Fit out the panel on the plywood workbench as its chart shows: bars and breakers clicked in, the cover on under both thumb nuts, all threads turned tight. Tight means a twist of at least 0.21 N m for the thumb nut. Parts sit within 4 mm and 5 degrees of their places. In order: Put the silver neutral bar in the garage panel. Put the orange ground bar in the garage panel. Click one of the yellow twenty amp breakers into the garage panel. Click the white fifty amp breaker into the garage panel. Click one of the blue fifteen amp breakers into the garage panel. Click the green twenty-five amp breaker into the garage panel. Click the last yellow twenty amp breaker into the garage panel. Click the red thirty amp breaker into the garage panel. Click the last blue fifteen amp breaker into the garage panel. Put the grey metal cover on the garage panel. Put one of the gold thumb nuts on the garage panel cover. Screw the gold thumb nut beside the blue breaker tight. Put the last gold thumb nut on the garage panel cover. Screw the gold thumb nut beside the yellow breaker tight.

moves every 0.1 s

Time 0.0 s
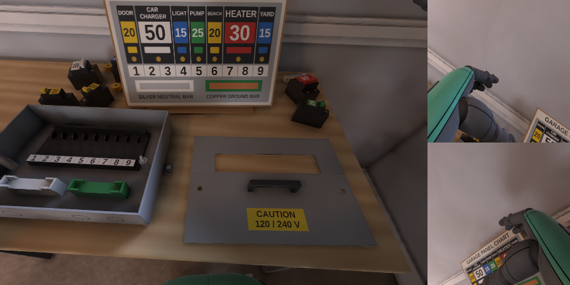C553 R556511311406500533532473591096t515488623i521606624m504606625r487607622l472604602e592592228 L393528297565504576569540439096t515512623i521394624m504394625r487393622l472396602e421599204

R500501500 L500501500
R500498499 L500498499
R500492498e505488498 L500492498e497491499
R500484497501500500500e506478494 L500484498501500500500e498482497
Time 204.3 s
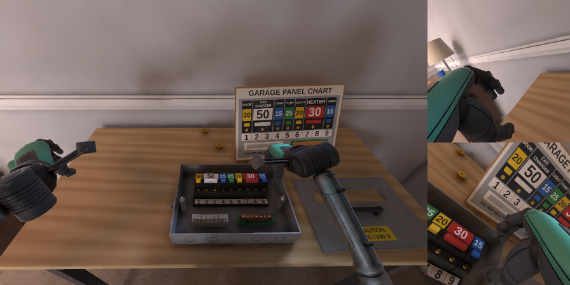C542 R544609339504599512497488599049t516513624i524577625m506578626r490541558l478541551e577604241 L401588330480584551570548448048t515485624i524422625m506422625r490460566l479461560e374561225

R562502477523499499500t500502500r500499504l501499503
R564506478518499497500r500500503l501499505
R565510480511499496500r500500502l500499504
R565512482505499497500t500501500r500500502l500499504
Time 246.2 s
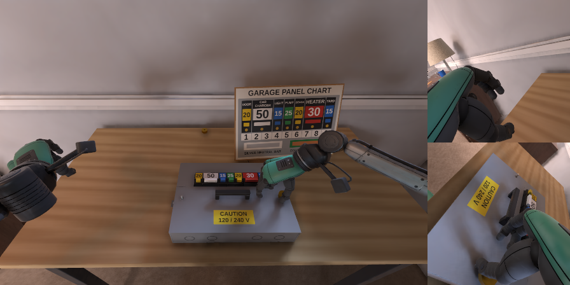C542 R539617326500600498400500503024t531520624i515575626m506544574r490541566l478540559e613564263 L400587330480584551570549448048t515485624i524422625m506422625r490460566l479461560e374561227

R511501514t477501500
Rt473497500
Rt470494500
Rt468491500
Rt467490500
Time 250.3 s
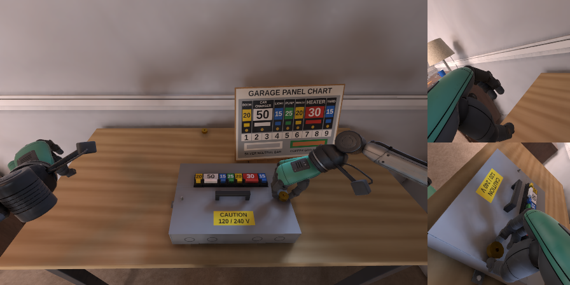C542 R548617325500600500400500502013t515527624i515568626m506544574r490541566l478540559e616559258 L400588330480584551570548448048t515485624i524422625m506422625r490460566l479461560e373561226

Rt502519494i503478493m500500498r500500498l501500498
Rt503526490i505471489m500500497r500500497
Rt503526490m500500497r500500497l501500497
R500501499t504528489i501472488m500500497r500500497
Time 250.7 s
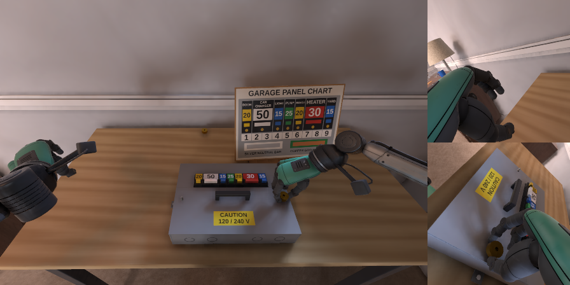C542 R549618325500600500400500503007t512530623i529561625m506544571r490540563l479540557e616559258 L400588330480584551570548448048t515485624i524422625m506422625r490460566l479461560e373561225

R500501498500502500500t505533486i493470485m500500497r500500497l501500498
R500500500500511500500t511536483i497466481m500500497r500500497l500500498
R500500504501519500500t514541479i506462479m500500497r500500497l500500498
R500501504501524501500t515544475i507459475m500500497l500500498
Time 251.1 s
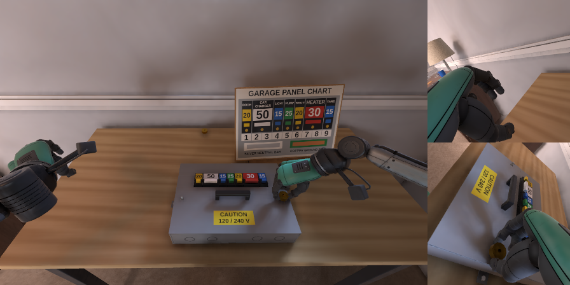C542 R548618324500600499401500514008t509530623i517563625m506544567r490540560l479540554e618558256 L400588330480584551570549448048t515485624i524422625m506422625r490460566l479461560e374561226

R501500503501525501500m500500497r500501497l500501498
R501500503501525501500i507459476m500500497l500501498
R500500504501522500500t516543476i507458475m500501498r500501498
R500500504501514500500
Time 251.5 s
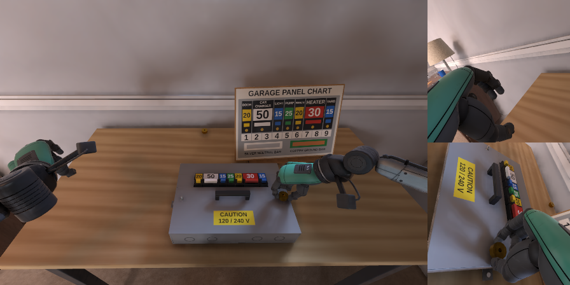C542 R548618324500600499411500547008t509531623i517563625m506545563r490541557l478541552e621553251 L400588330480584551570549448048t515485624i524422625m506422625r490460566l479461560e374561226

Rt517543476m500501499r500501499l500501499
hold
hold
R501500503501509500500t516543476i508459476r499501499
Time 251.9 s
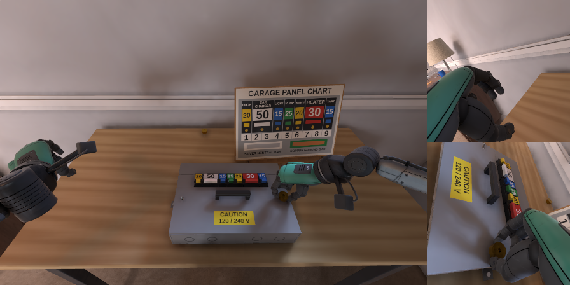C542 R548618324500600499412500548009t511530623i517564625m506545563r490542556l478542551e621552251 L400588330480584551570549448048t515485624i524422625m506422625r490460566l479461560e373561226

R501500504500518500500
R501500503500523500500
R500500501500522500500
R500500501501520500500
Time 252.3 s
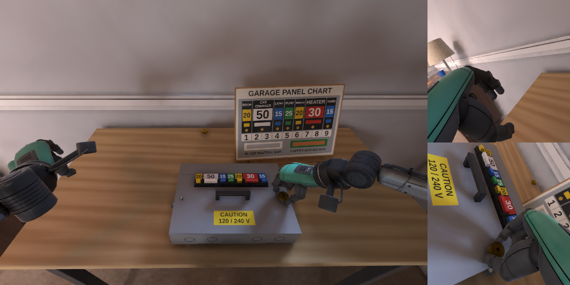C542 R549618325500600499430500571009t519531624i515564625m506545563r489543556l478542551e622550249 L400588330480584551570549448048t515485624i524422625m506422625r490460566l479461560e373561226

R500500501501518500500
R500500501500512500500
Rt507542476
hold
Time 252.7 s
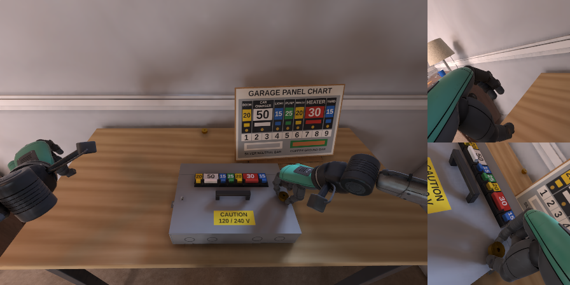C542 R549618325500600499440500580009t517530624i515564625m506545563r489543556l478542551e622550248 L400588330480584551570549448048t515485624i524422625m506422625r490460566l479461560e374561226

hold
Rt504524491i504477491
Rt501500500i500499500
Rt500499500i500501500
Rt501499500i500502500
Ri500502500
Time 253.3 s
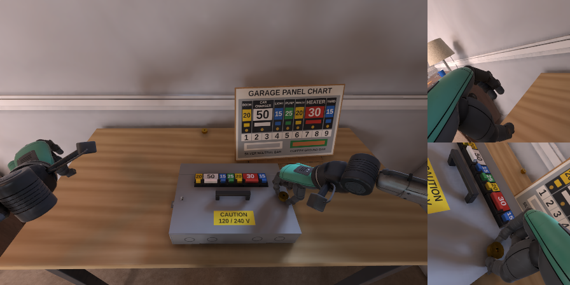C542 R549618325500600500440500580014t517527624i515567625m506545563r489543556l478542551e622550248 L400588330480584551570549448048t515485624i524422625m506422625r490460566l479461560e373561226

Rt500499499i500502500
R500501500t499491500i500508500m500499504r500500503l501498502
Rt498488500i500509500m500498507r500499504l501497503
Rt498492500i500505500m500498508r500498507l501498505
Rt499498500m500500506
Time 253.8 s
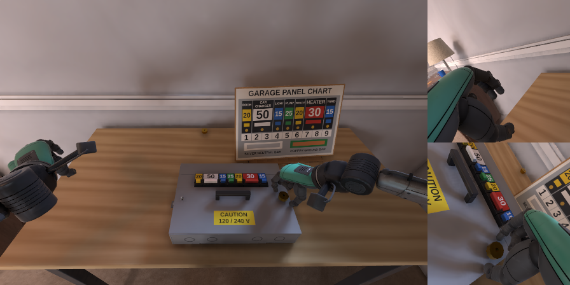C542 R549618325500600500440500580027t516517624i515575625m506543569r490541560l479539554e622550248 L400588330480584551570548448048t515485624i524422625m506422625r490460566l479461560e374561226

R500501499500492500500m500501504r500500503l500500503
R500502499500476500500r500500502
R500502500500464500500m500500502r500500502l500500502
R499501501500458500500
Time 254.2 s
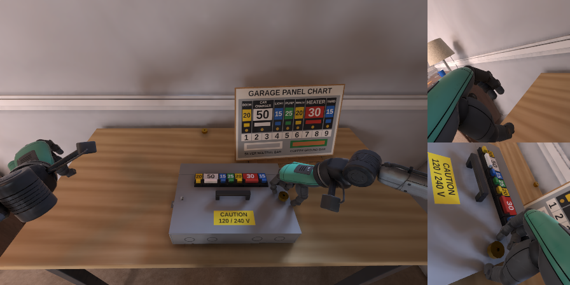C542 R549618325500600499421501561027t515518624i515575625m506544574r490541564l478539558e622551250 L400588330480584551570549448048t515485624i524422625m506422625r490460566l479461560e374561226

R500501501501456500500t500501500r500500502l501500502
R500501500500455500500i500501500
R500501500500463500500
R499501500500479500500
